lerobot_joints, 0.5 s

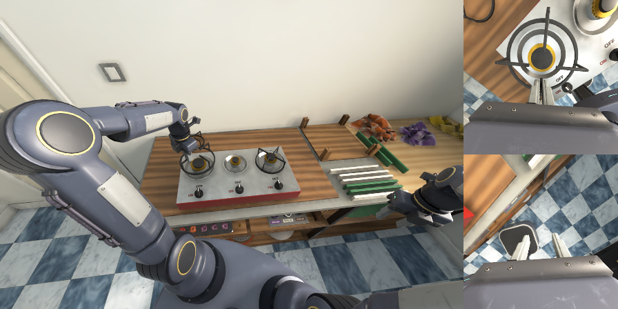R joints -15 13 -45 101 -9 60 -14, 384 -409 1024, 0 0 -100, -18 -98 0, 46. L joints 8 9 -5 104 -21 64 -24, 394 342 1037, 0 0 -100, -34 -94 0, 4. Torso joints 535. Base. Head 19 48. Camera 46 26 1546, 63 22 -75, 33 -95 0
{"right_j1.pos": -15.1, "right_j2.pos": 13.2, "right_j3.pos": -45.3, "right_j4.pos": 100.6, "right_j5.pos": -9.3, "right_j6.pos": 60.3, "right_j7.pos": -14.4, "right_grip.pos": 42, "left_j1.pos": 7.8, "left_j2.pos": 8.9, "left_j3.pos": -5.2, "left_j4.pos": 103.9, "left_j5.pos": -20.8, "left_j6.pos": 63.9, "left_j7.pos": -23.9, "left_grip.pos": 4, "t1.pos": 534.6, "forward.pos": 0.0, "left.pos": 0.0, "turn_left.pos": 0.0, "pan.pos": 19.0, "tilt.pos": 48.4}

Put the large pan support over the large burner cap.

{"right_j1.pos": -15.1, "right_j2.pos": 13.2, "right_j3.pos": -45.4, "right_j4.pos": 100.6, "right_j5.pos": -9.3, "right_j6.pos": 60.3, "right_j7.pos": -14.5, "right_grip.pos": 42, "left_j1.pos": 8.8, "left_j2.pos": 11.7, "left_j3.pos": -6.0, "left_j4.pos": 106.9, "left_j5.pos": -21.6, "left_j6.pos": 57.5, "left_j7.pos": -23.0, "left_grip.pos": 0, "t1.pos": 534.7, "forward.pos": 0.0, "left.pos": 0.0, "turn_left.pos": 0.0, "pan.pos": 18.9, "tilt.pos": 48.4}
